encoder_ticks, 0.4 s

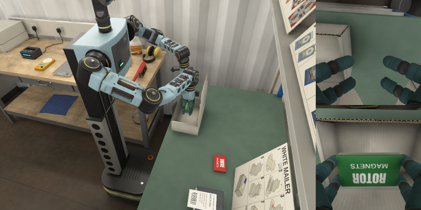R joints 63 5 -84 73 63 -86 -20, 454 39 981, -1 -1 -100, 3 100 -1, 88, tips 19 -51 131, 19 53 131, -19 53 132, -19 -51 131. L joints 20 53 -39 119 46 -88 -44, 418 240 992, 17 -1 -98, 1 100 0, 36, tips 19 26 111, 19 -26 110, -19 -26 111, -19 26 111. Torso joints 874. Base. Camera 563 -888 1846, -22 71 -67, 97 25 -6
2764,2104,1092,2881,2770,1072,1818,88,19,-51,131,19,53,131,-19,53,132,-19,-51,131,2271,2652,1602,3406,2569,1048,1545,36,19,26,111,19,-26,110,-19,-26,111,-19,26,111,874,0,0,2048

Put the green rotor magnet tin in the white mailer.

2707,2012,1042,2700,2741,1188,1782,73,19,-20,129,19,6,125,-19,7,126,-19,-6,125,2270,2652,1601,3405,2569,1049,1545,36,19,27,110,19,-26,110,-19,-26,110,-19,26,110,874,0,0,2048
